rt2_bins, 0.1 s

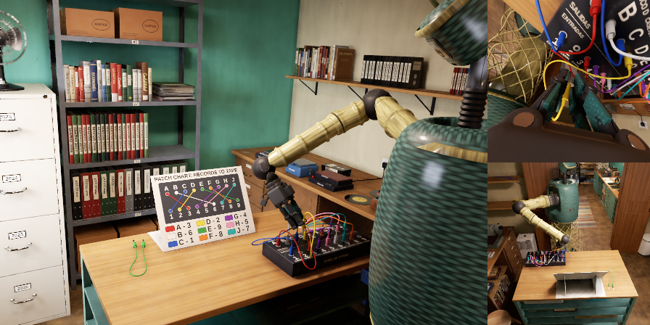R 545 -353 995, -65 -3 -76, 6 -100 -1, 13. Camera 12 920 1575, 50 -82 -26, -84 -53 5

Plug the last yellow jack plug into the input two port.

0 129 128 124 128 128 128 255
